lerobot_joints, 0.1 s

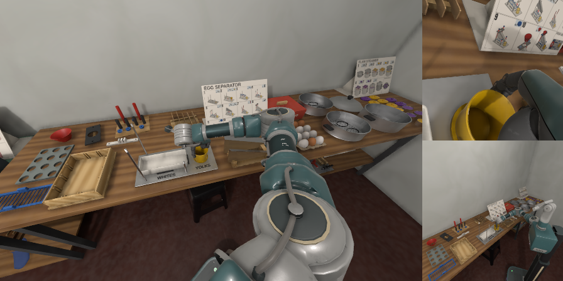R joints 67 63 -85 108 -136 98 -59, 495 -347 70, -1 1 -100, 26 -96 -1, 74, tips 16 5 124, 24 94 125, 6 95 125, -10 43 55, -22 42 51. Torso joints 737. Base. Head -44 45. Camera 112 -61 620, 51 -49 -71, -69 -72 0
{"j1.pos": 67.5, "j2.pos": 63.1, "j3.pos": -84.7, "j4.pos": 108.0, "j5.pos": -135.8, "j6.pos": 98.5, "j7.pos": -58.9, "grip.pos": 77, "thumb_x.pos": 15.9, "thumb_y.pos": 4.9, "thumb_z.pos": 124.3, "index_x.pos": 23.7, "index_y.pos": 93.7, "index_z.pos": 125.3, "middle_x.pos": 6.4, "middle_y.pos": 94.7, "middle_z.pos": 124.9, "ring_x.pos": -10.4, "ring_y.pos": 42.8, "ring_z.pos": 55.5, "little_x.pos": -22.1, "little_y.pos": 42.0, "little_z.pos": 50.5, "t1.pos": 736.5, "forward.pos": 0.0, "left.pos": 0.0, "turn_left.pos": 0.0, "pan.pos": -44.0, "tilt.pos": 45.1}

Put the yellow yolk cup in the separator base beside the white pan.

{"j1.pos": 67.5, "j2.pos": 63.1, "j3.pos": -84.7, "j4.pos": 108.0, "j5.pos": -135.7, "j6.pos": 98.5, "j7.pos": -58.9, "grip.pos": 83, "thumb_x.pos": 15.8, "thumb_y.pos": 1.6, "thumb_z.pos": 124.2, "index_x.pos": 23.9, "index_y.pos": 97.3, "index_z.pos": 125.3, "middle_x.pos": 6.4, "middle_y.pos": 98.1, "middle_z.pos": 124.8, "ring_x.pos": -10.6, "ring_y.pos": 43.0, "ring_z.pos": 55.2, "little_x.pos": -21.7, "little_y.pos": 42.0, "little_z.pos": 50.4, "t1.pos": 736.6, "forward.pos": 0.0, "left.pos": 0.0, "turn_left.pos": 0.0, "pan.pos": -43.9, "tilt.pos": 45.1}
